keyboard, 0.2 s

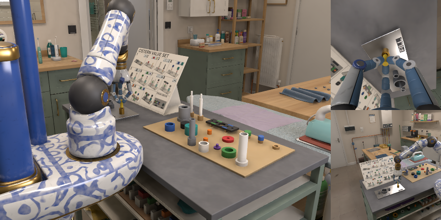R -204 423 1409, -1 100 2, -95 -2 31, 8, tips 0 -13 146, 10 5 146, -11 6 146. Base. Camera 503, 0 32 95, 100 0 0

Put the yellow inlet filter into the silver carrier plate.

> f5 x8
